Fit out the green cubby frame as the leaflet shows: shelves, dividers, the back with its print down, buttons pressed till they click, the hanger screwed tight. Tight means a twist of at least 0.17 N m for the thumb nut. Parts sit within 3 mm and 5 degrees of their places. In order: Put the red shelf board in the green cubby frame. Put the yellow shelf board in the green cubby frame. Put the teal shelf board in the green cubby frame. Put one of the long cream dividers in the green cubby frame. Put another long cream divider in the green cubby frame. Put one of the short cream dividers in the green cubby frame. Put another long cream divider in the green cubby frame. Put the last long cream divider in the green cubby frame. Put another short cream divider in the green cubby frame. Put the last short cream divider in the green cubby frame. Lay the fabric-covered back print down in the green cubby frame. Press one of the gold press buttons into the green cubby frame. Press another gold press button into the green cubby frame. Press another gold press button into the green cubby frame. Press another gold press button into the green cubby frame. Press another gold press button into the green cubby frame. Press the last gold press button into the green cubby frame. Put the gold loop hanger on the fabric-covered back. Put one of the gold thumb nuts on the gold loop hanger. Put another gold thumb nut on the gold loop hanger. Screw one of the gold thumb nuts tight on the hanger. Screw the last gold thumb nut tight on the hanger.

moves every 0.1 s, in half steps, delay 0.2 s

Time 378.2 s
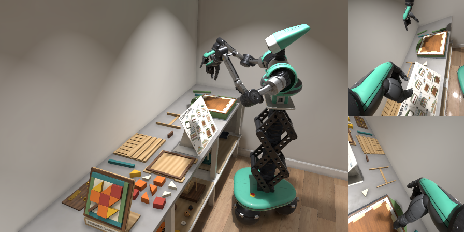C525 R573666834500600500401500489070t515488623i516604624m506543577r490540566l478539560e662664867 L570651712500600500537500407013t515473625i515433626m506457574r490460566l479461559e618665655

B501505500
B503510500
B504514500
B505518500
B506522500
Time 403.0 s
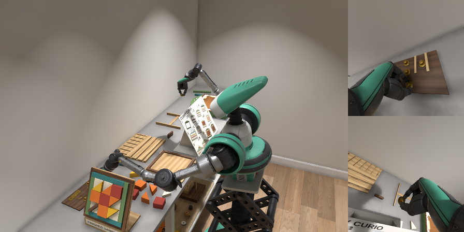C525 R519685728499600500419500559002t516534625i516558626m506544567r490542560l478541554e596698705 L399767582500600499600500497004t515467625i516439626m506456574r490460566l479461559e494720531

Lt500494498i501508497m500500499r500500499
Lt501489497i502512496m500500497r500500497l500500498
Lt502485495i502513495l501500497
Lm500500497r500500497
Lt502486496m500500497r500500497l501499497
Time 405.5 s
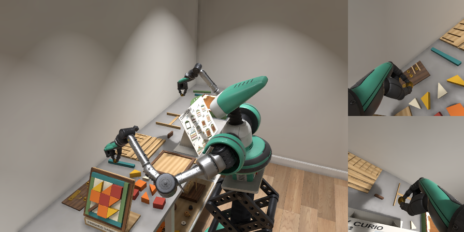C525 R519685729499600500419500559002t516534625i516558626m506544567r490542560l478541554e596698705 L424721580499600499587500451002t515466625i516443626m506455563r490457556l478458551e494711510

L566410495502536499500
L565410493502536499500
L564412494499536498500
L560418496499536498500
L550432498499530498500
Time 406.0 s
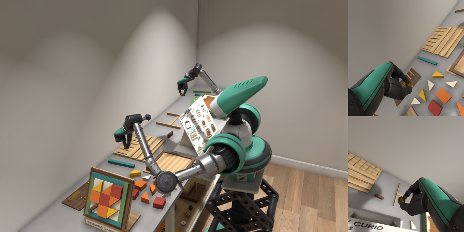C525 R519685728499600500419500559002t516534625i516558626m506544567r490542560l478541554e596698705 L441699579499600500567501426002t515466625i516443626m506455563r490457556l478458551e493704506

L535450499499520498500
L520470499501512497500
L508488498
L502496499
hold
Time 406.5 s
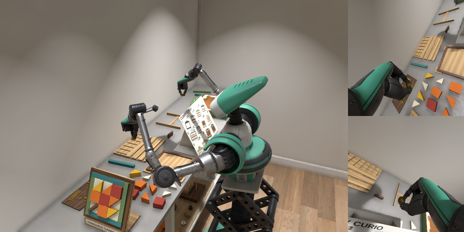C525 R519685729499600500419500559002t516534625i516558626m506544567r490542560l478541554e596698705 L450685578500600500552500414002t515466625i516443626m506455563r490457556l478458551e491698509

hold
hold
B500498500
B499495500
B498491500
B497488500
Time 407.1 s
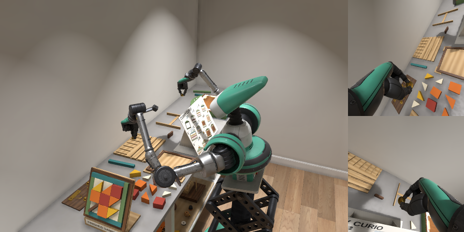C525 R519685729500600500419500559002t516534625i516558625m506544567r490542560l478541554e596698705 L450685578500600500552500414002t515466625i516443626m506455563r490457556l478458551e491698509

B497484500
B496481500
B496477500
B495474500
B494470500
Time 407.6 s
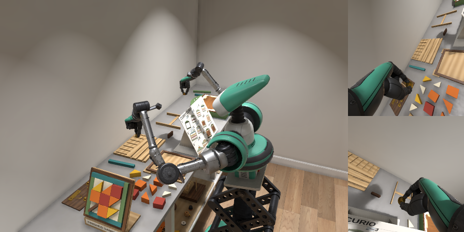C525 R524685735500600500419500559002t516534625i516558626m506544567r490542560l478541554e600698711 L455685585500600500552500414002t515466625i516443626m506455563r490457556l478458551e495698515

B493467500
B493464500
B492461500
B492458500
B491455500
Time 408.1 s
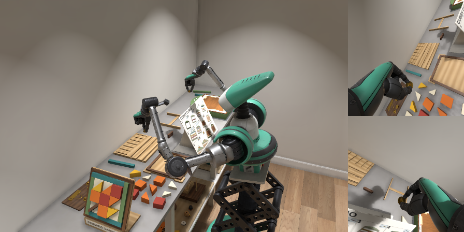C525 R534685748499600500419499559002t516534625i516558626m506544567r490542560l478541554e609698723 L465685598500600500552500414002t515466625i516443626m506455563r490457556l478458551e505698527

B491453500
B490450500
B490448500
B489445500
B489444500
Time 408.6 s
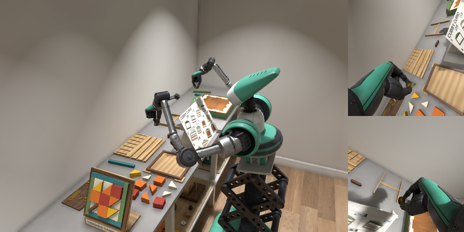C525 R548685768500600500419500559002t516534625i516558626m506544567r490542560l478541554e623698742 L479685618500600500552500414002t515466625i516443626m506455563r490457556l478458551e518698546

B488442500
B488440500
B488439500
B488438500
B487437500
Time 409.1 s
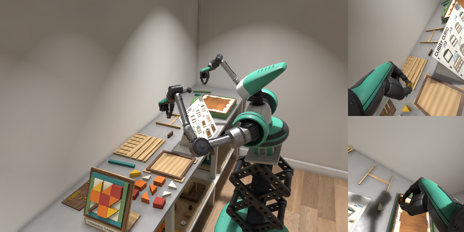C525 R566685792500600500419499559002t516534625i516558626m506544567r490542560l478541554e641698766 L497685642500600500552500414002t515466625i516443626m506455563r490457556l478458551e536698570

B487436500
B487436500
B487435500
B487435500
B487435500
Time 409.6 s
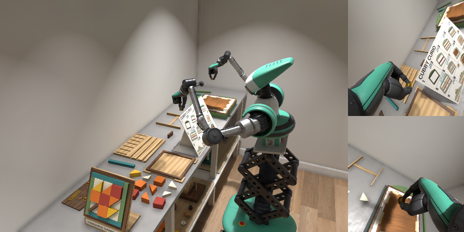C525 R585685819499600500419500559002t516534625i516558626m506544567r490542560l478541554e660698792 L516685668500600500552500414002t515466625i516443626m506455563r490457556l478458551e555698596

B487436500
B487436500
B487437500
B488438500
B488439500
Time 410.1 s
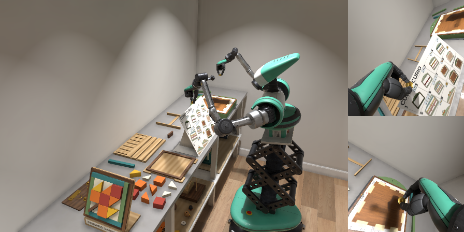C525 R605685845499600500419500559002t516534625i516558626m506544567r490542560l478541554e680698819 L536685695500600500552500414002t515466625i516443626m506455563r490457556l478458551e575698623

B488440500
B488442500
B489444500
B489445500
B490447500
